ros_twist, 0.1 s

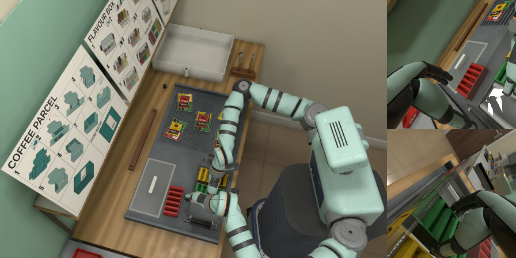R 516 -18 52, 17 -4 -98, 27 96 0, 58, tips 12 3 104, 18 74 106, 3 74 105. L 566 77 197, -1 1 -100, -86 52 1, 78, tips 13 6 104, 18 -84 105, 3 -85 105. Base. Camera 620 457 1343, -3 -52 -85, -100 1 2

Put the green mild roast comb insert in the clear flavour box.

right_twist: {linear: {x: -0.006, y: 0.000, z: 0.098}, angular: {x: 0.00, y: 0.00, z: 0.00}}
right_gripper: {position: 0.061}
right_thumb: {thumb_x: 0.003, thumb_y: -0.024, thumb_z: -0.001}
right_index: {index_x: 0.000, index_y: 0.000, index_z: 0.000}
right_middle: {middle_x: 0.000, middle_y: 0.013, middle_z: 0.000}
left_twist: {linear: {x: 0.103, y: -0.066, z: -0.051}, angular: {x: 0.01, y: 0.04, z: 0.38}}
left_gripper: {position: 0.065}
left_thumb: {thumb_x: 0.000, thumb_y: -0.100, thumb_z: 0.012}
left_index: {index_x: 0.000, index_y: 0.060, index_z: 0.011}
left_middle: {middle_x: 0.000, middle_y: 0.026, middle_z: 0.010}
cmd_vel: {linear: {x: 0.000, y: 0.000}, angular: {z: 0.00}}
